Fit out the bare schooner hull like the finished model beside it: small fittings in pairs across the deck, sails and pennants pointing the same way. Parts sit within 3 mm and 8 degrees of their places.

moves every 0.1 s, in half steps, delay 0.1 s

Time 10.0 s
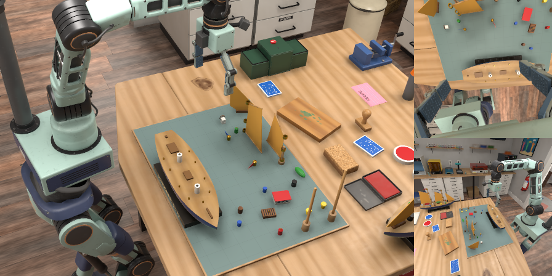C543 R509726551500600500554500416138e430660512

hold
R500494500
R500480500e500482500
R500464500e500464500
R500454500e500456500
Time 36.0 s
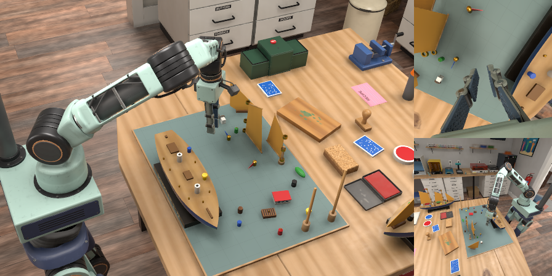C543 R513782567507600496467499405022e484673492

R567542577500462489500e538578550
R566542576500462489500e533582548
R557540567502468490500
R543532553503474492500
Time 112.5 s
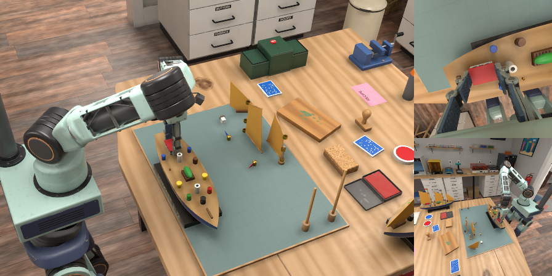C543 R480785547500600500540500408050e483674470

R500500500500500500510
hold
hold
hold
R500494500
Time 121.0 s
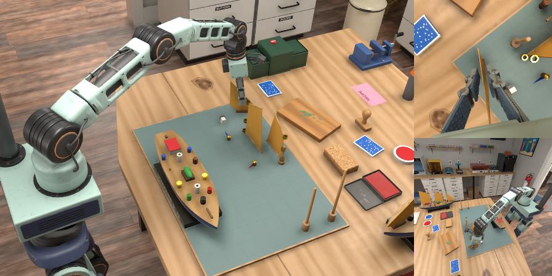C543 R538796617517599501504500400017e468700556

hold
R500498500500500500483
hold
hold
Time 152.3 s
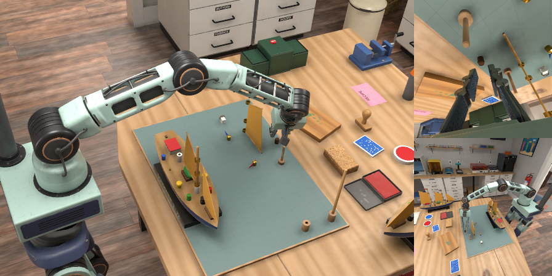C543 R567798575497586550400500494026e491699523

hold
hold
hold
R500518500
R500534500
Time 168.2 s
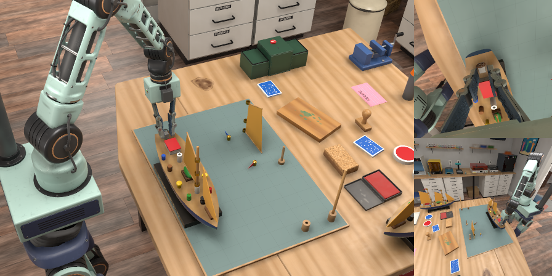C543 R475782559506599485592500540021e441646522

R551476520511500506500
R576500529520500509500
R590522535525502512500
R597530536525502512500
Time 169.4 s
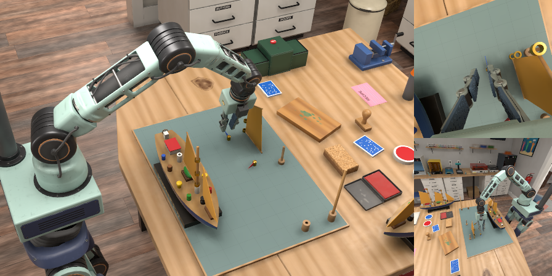C543 R525794578486594530592501538021e482673510

R503522503
R499512501
R500504500
hold
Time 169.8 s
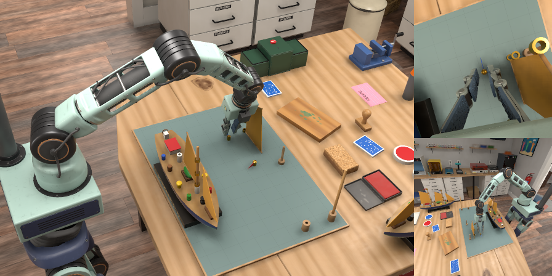C543 R526798579487594532593500538021e485678510

hold
R500516500
R500532500
R500538500
R500530500
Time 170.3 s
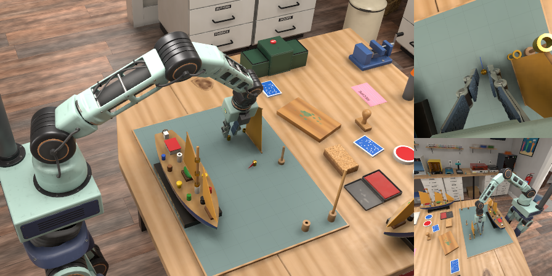C543 R526802579487594532593500538021e486680510

R500516500
hold
hold
R500498500500500500479
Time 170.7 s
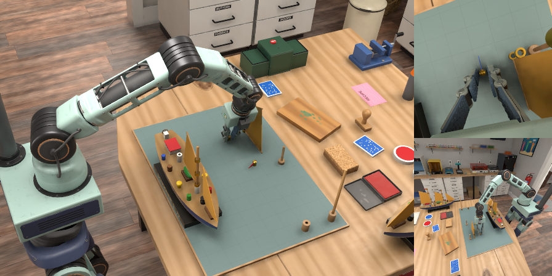C543 R527806579487594532593500538021e488682511

hold
R500500500
hold
hold
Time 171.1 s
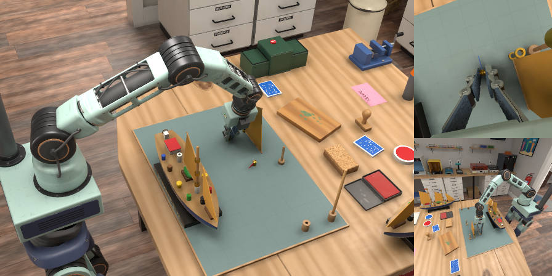C543 R527806579487594532593500538013e488682511

hold
hold
hold
R499480499
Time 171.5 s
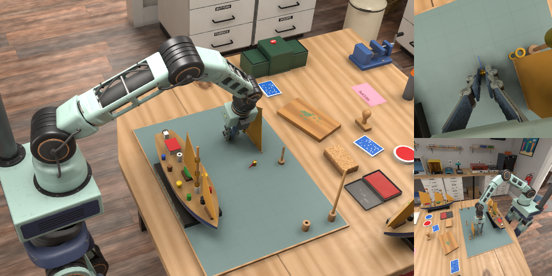C543 R527806579487594532593500537012e488682511

R497458497
R496430490
R493412479
R488406462
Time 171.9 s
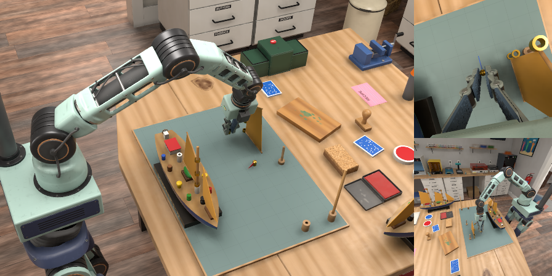C543 R526794577488594532593499537012e485676509

R482412450
R478422438499498501500
R475430429
R474436422
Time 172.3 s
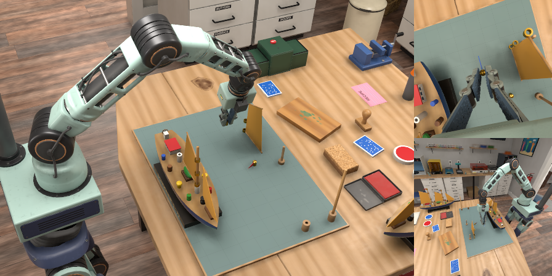C543 R522776565488594532593499538012e475662500

R471442419
R471446416
R471446416500498503500
R471444416
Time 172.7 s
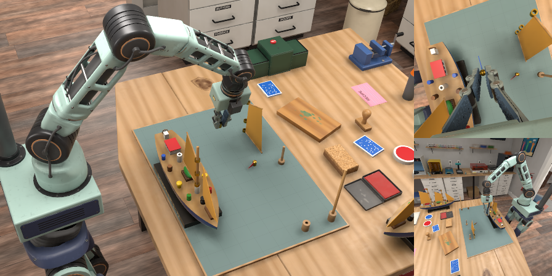C543 R515763548488594532593499538012e462650489

R471446416499498501500
R470446418
R471446416
R471446416500498503500
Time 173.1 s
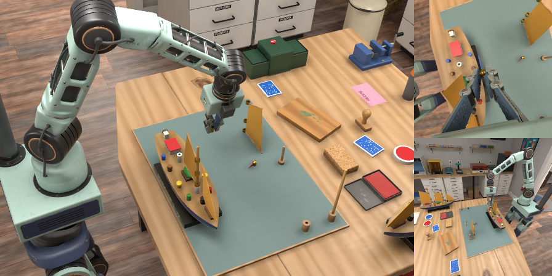C543 R509751530488594532592499539012e447642483

R473446415
R473448418
R474450425499498501500
R479462439
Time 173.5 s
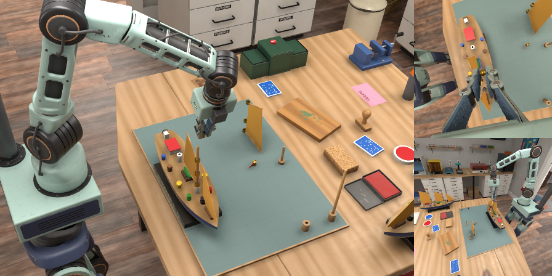C543 R502739511487594532592499539012e433637483

R486478455
R493496473
R497510489
hold
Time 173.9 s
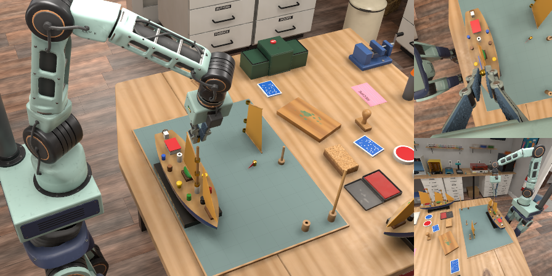C543 R499735503486594532592500540012e427636484

hold
hold
R501512501501502499500
R501522501503504500500
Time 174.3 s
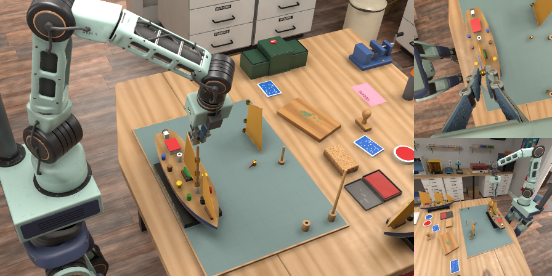C543 R499736503486594531592500540012e428636484

R500524500503504500500
R500520500
R500518500
R500516497
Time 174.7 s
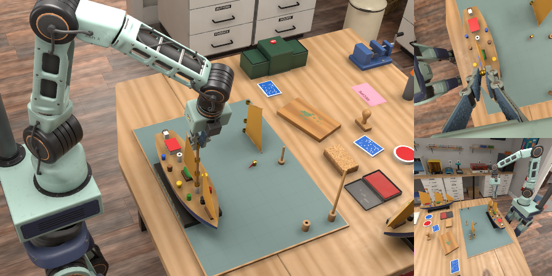C543 R499741503487593533593499538012e429636483

R500510497
hold
hold
hold
R500502500500500500510
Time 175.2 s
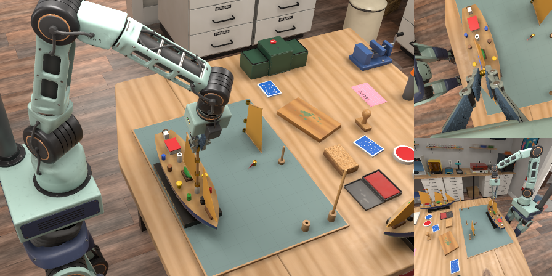C543 R499743503487593533593499538012e430637483

R500502500500500500508
hold
hold
R501488501
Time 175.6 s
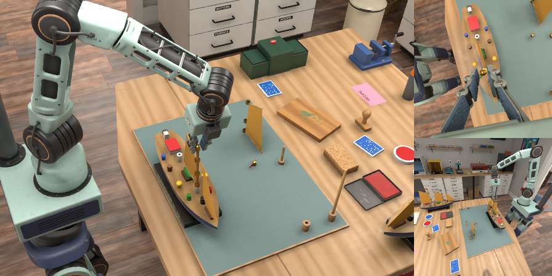C543 R499743503487593533593499538020e430637482

R503468500
R521460499500512500500
R551464498500532500497
R579482495500550500500
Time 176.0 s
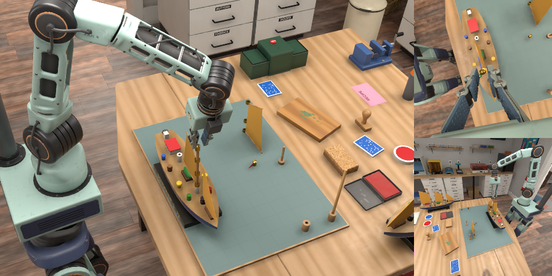C543 R501737503489594533594499535020e429636483

R596500495500560500500
R605512495500566500500
R608516495500566500500
R608516495499568499500
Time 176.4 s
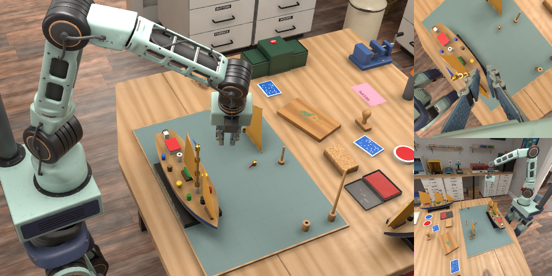C543 R521736501502594535600500493017e437639480

R608516495500568497500
R605516495500566497500
R609516494499568499500
R609516494499568499500
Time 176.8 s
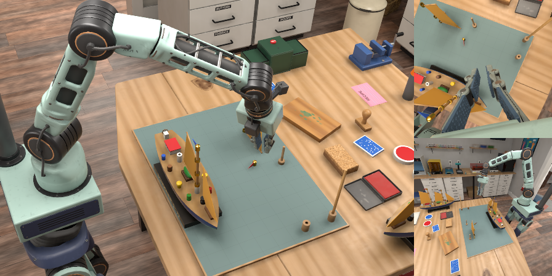C543 R544740500518594529584501445017e449643479

R606516494500568497500
R605514493500566497500
R606514494499566499500
R606516494499568499500
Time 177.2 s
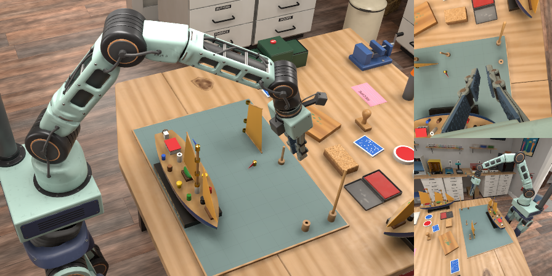C543 R567743498529594517547501411017e463651485

R606518494499568499500
R599516493500562497500
R585516495500552497500
R561516496499538499500
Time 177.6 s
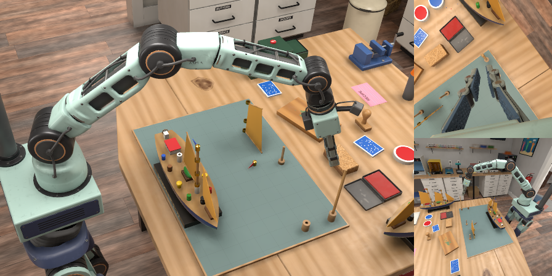C543 R590747497533595501499501400017e480666495

R533518499499522499500
R513514499
R503506497500502497500
hold
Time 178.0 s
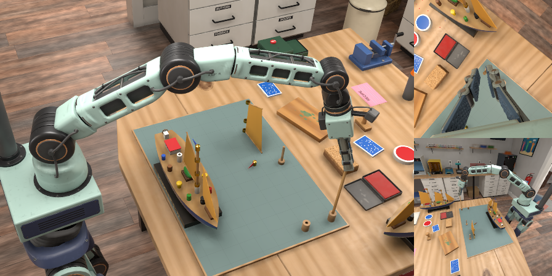C543 R598750496532595494480500402017e488678498

hold
hold
R499522501
R500546500
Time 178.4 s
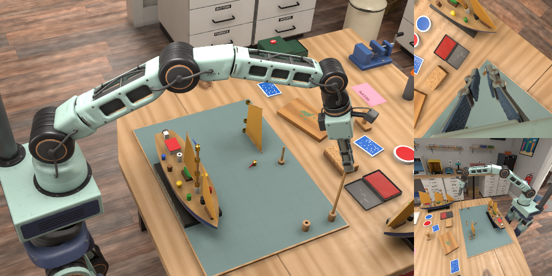C543 R598751496533594494480501402017e487678498

R501570501
R501582501
R500588500
R500580500
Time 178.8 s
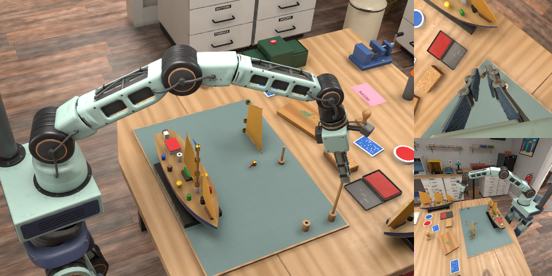C543 R598764496533594494480500402017e489681499

R500560500
R500540500
R500518500
hold
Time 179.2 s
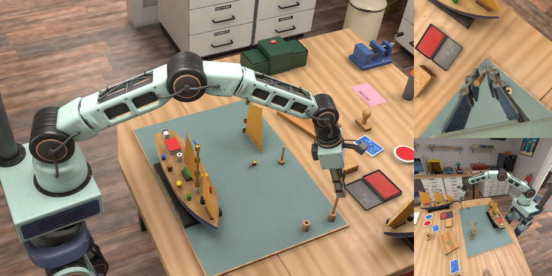C543 R598778496533594494480500402017e491685499

R500498500
R500500500500500500483
R500500500
hold
hold
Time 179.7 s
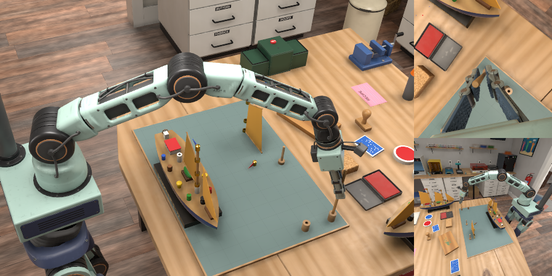C543 R598779496533594494480500402009e492685499

hold
hold
hold
hold
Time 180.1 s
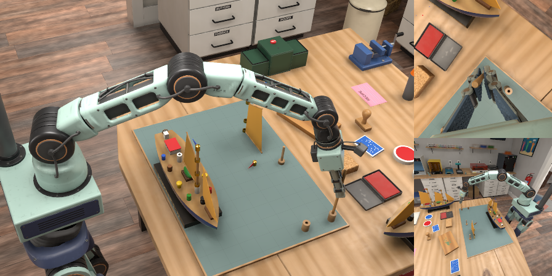C543 R598779496533594494480500402006e492685499

R500480500
R500460500
R497454500
R491460503500502500500
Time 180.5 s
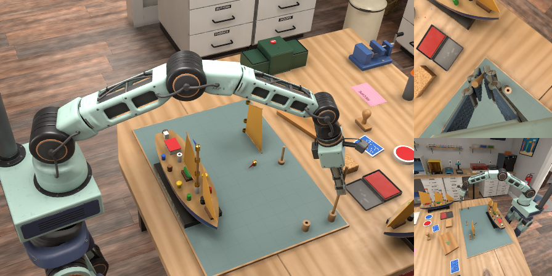C543 R598774496533594494480500402006e491684499

R466468511500510500500
R439474521500516500500
R416476529499522501500
R405480532499526501500
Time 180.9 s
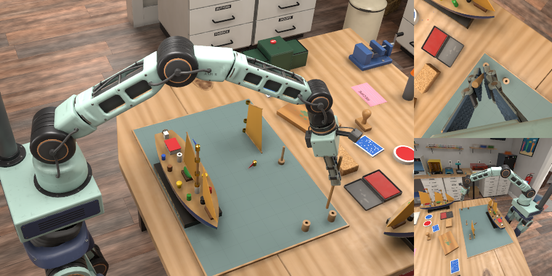C543 R591767499533594492474501404006e484674502

R401482533499526501500
R401482533500526503500
R402482532500528503500
R401482533500528503500
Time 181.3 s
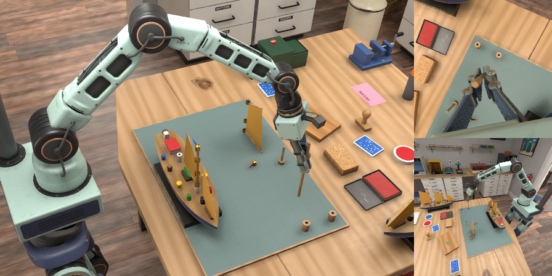C543 R570763506531594485456501410006e469659511

R399482534499528501500
R401482533499528501500
R401482533500526503500
R401480533500526503500
